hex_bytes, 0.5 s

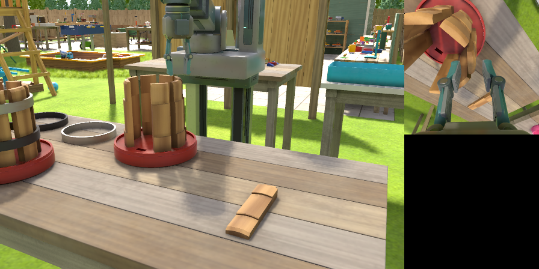R -63 142 979, 0 100 0, 94 0 34, 34. Base. Camera 372, 0 32 95, 100 0 0

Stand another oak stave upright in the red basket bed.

8027FB9838017FF7EAA47800800800
